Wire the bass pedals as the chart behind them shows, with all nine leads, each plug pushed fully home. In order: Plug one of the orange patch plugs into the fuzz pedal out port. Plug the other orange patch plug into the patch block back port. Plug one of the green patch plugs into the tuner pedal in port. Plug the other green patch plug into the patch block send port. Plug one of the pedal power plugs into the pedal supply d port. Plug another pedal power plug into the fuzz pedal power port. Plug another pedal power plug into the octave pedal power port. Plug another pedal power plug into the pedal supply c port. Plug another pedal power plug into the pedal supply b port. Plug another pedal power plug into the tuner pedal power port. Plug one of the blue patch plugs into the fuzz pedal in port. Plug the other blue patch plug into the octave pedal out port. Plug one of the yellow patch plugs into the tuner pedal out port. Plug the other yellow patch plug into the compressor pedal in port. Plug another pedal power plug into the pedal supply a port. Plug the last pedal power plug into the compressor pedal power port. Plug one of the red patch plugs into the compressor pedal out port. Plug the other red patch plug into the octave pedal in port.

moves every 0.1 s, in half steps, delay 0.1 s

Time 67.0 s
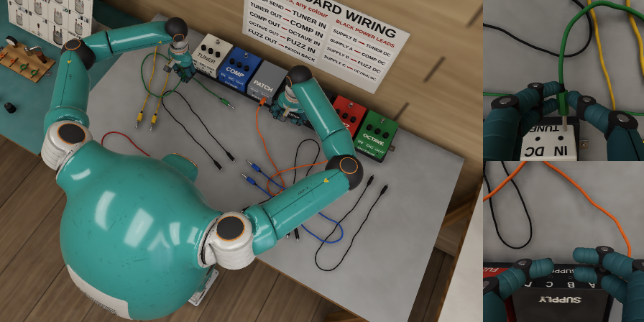C566 R549788417500600500409500541019t500481629i512518630m488518631e573728346 L461801468500600499417500556007t500512644i512488646m488487646e391741441

L513502518
L509500516
L505500509502500499500
hold
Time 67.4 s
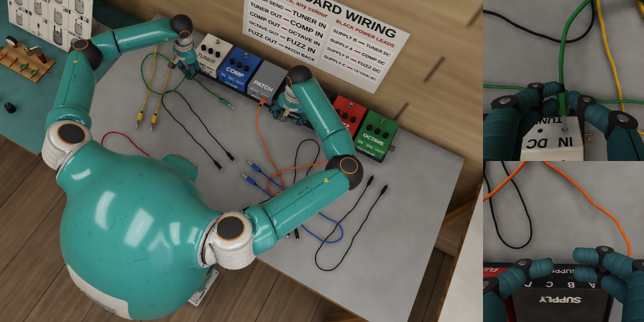C566 R549788417500600500409500541019t500481629i512518630m488518631e573728346 L464802472500600499419500559007t500512644i512488646m488487646e396742441

hold
hold
L503500510
L508500518
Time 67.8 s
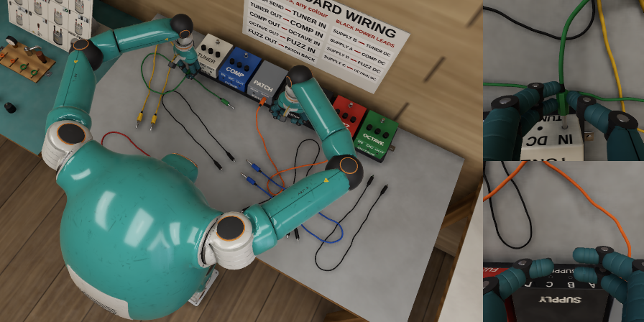C566 R549788417500600500409500541019t500481629i512518630m488518631e573728346 L464802473500600500419500559007t500512644i512488646m488487646e396742441

L513500523
L514500524t500487494m500512495
L512500521t500485493i500512495m500513495
L511498524t500483492i500514494m500515494
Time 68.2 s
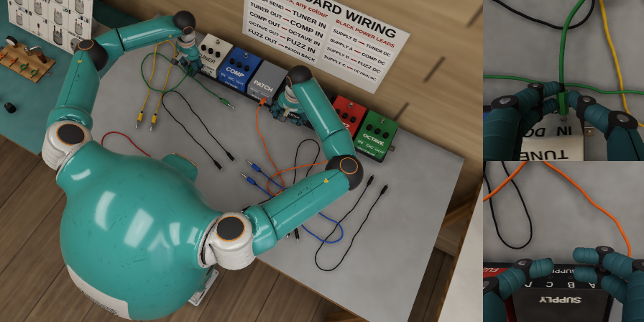C566 R549788417500600500409500541019t500481629i512518630m488518631e573728346 L466802476500600499419500559007t500512644i512488646m488487646e400742441

L509498520t500482492
L509498516
Lt500483491
hold
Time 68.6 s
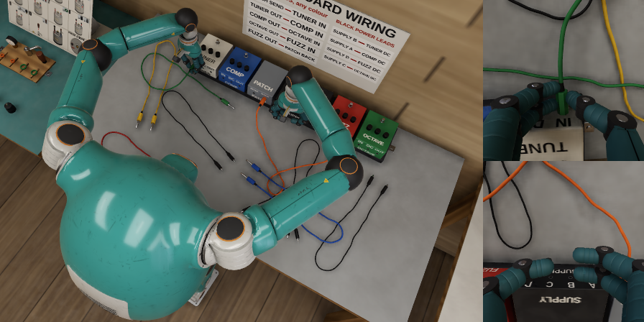C566 R549788417500600500409500541019t500481629i512518630m488518631e573728346 L467802478499600499419500559006t500511644i512488646m488487646e403741441

L502500503
L500500500
L499500498
hold
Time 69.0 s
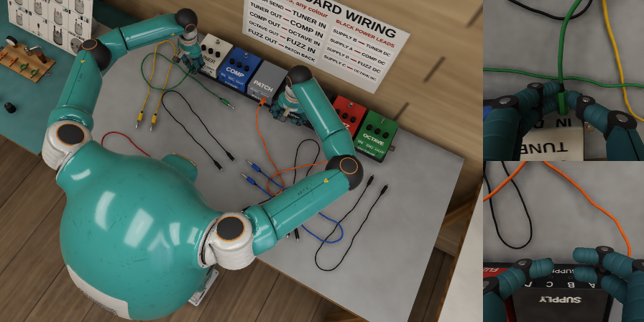C566 R549788417500600500409500541019t500481629i512518630m488518631e573728346 L467802478500600500419500559006t500511644i512488646m488487646e402741441

Lt500485493i500513495m500514495
Lt500488495i500510496m500511496
R503500498 L500500500
R519500489 Lt500493497i500506498m500507497
R538500478 Lt500502500i500499500m500500499
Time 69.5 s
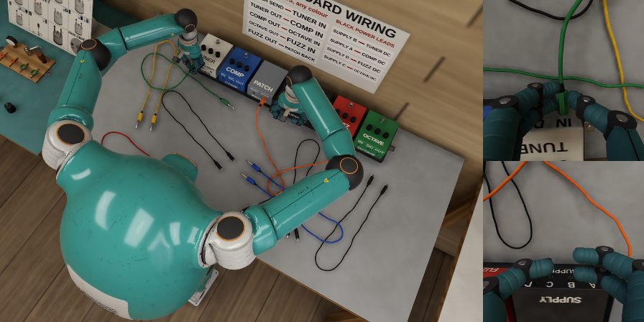C566 R549788417500600500409500541019t500481629i512518630m488518631e573728346 L467802478500600500419500559007t500511645i512488646m488487647e402741441

R563500465 Lt500508501i500494501m500495500
R574500456 Lt500509501i500493501m500494500
R567500460 Li500493500m500495500
R548500471 L500496500t500503500i500497500
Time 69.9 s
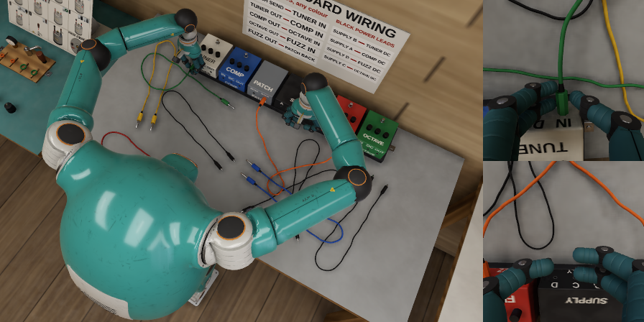C566 R561788410500600500409500541019t500481629i512518630m488518631e578728337 L467802478500600500419500559017t500518646i512484647m488483647e402741441

R524500486 L499478498m500499500
L502460495500506500500
L521454477500534500500m500501500
L543460455498564501500
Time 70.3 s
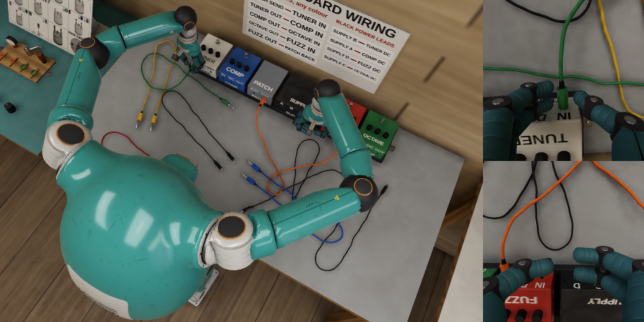C566 R568788407500600500409500541019t500481629i512518630m488518631e580727332 L467798478500600500420500560023t500520646i512481647m488480647e401739442

L560474439498588501500
L566492433498600501500
L567500432500604500500
L568500434500604500500
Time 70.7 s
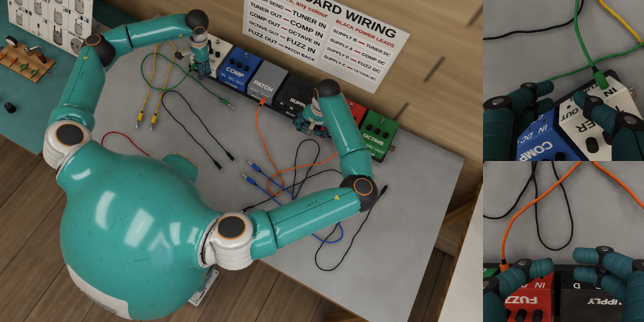C566 R568788407500600500409500541019t500481629i512518630m488518631e580727333 L479792466500600500468500595022t500520646i512481647m488481647e408737442

L568500437500602500500
L564500439498596501500
L549500452500576500500
L534500467500554500500
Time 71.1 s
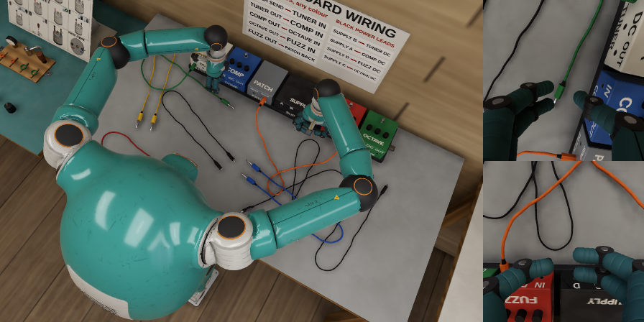C566 R568788407500600500409500541019t500481629i512518630m488518631e580727333 L493792452500600500541500591022t500520646i512481647m488481647e419736440

L516500484500528500500
hold
L500500500
L500500500
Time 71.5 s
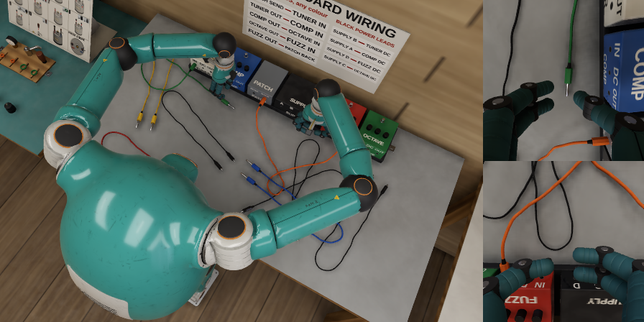C566 R568788407500600500409500541019t500481629i512518630m488518631e580727333 L497792447500600500563500578022t500520646i512481647m488481647e423736439

L500502500
L497516504
L497534506
L495556507
L494570510499500498500
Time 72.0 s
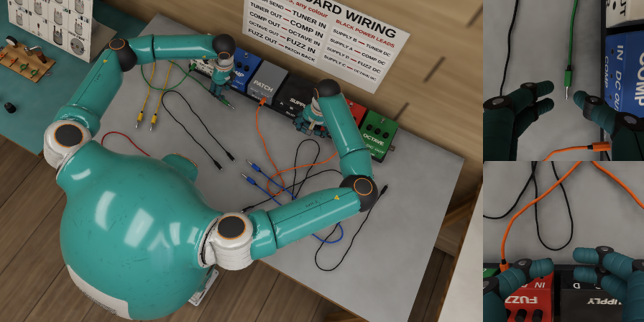C566 R568788407500600500409500541019t500481629i512518630m488518631e580727333 L497796448500600500562500578022t500520646i512481647m488481647e423738439

L497570506
L499560503
L500540500
L500524500
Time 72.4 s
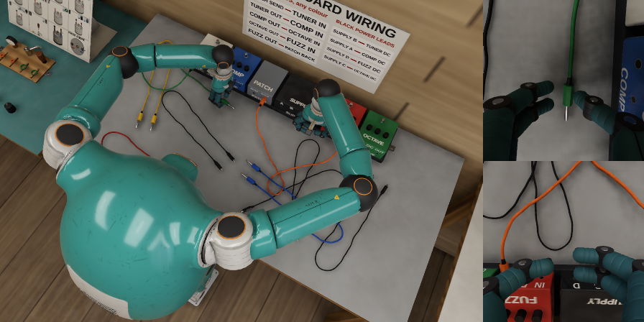C566 R568788407500600500409500541019t500481629i512518630m488518631e580727333 L496810449500600500562500578022t500520646i512481647m488481647e422745438

L500512500
hold
Lt500499500
hold
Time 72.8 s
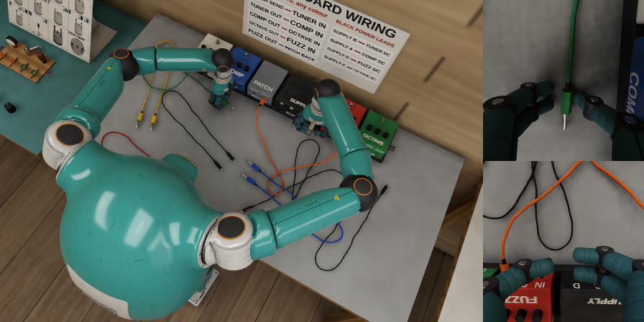C566 R568788407500600500409500541019t500481629i512518630m488518631e580727333 L496813449500600500562500578022t500520645i512481647m488481646e422747437

Lt500496500i500504500m500504500
L502504503t500495500i500505500m500505500
L504504507500502500500t500495500
Lt500495500i500505500m500505500
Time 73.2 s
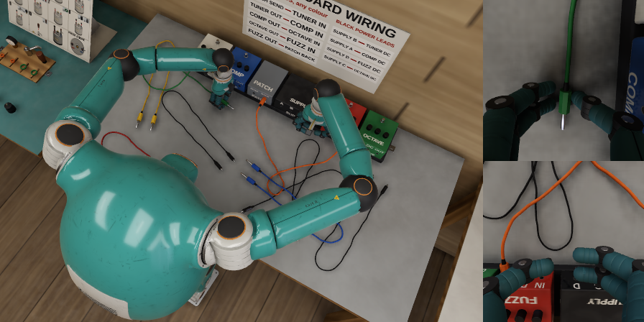C566 R568788406500600500409500541019t500481629i512518630m488518631e580727333 L497813450500600500562500578016t500517645i512484647m488485646e423747437

Lt500495500i500505500m500505500
Lt500495500i500505500m500505500
Lt500499500i500501500m500501500
Lt500492496i500506497m500506497
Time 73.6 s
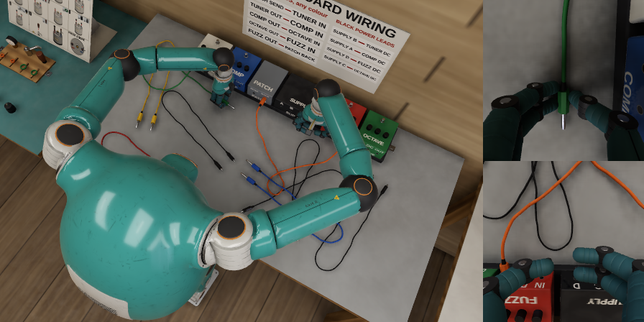C566 R568788407500600500409500541019t500481629i512518630m488518631e580727333 L497812450501600500563500578010t500515646i512487647m488487647e423746437

Lt500484493i500511495m500512495
Lt500479489i500515493m500516493
L499500498
L499482498
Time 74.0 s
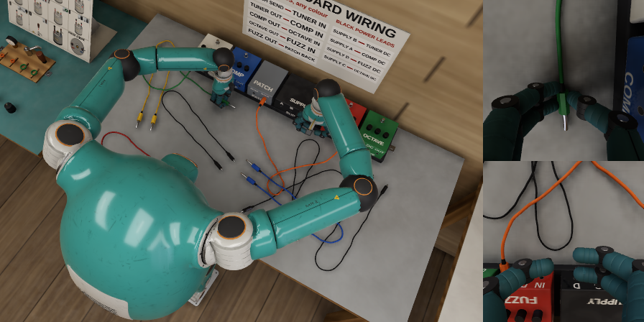C566 R568788407500600500409500541019t500481629i512518630m488518631e580727333 L497813450501600500563500578007t500512645i512489646m488488646e423746437

L500458500
L500426500t500487494i500510496m500511496
L497412490500496500500
L493432456500476500500
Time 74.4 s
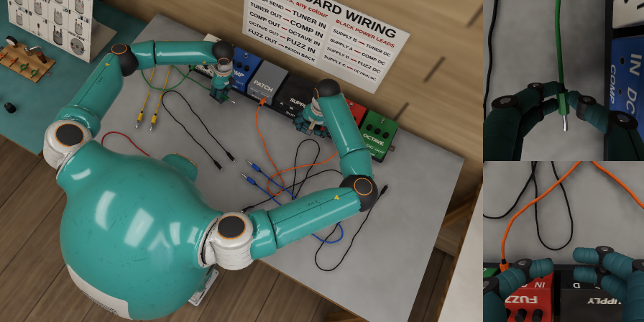C566 R568788407500600500409500541019t500481629i512518630m488518631e580727333 L497801450501600500563500578007t500512645i512488646m488488646e422742438

L489464419500454500500
L493488398498432501500t500486494i500511496
L500496394498416501500t500483492i500513494m500514494
L507502395500408500500t500482491i500515494m500515493
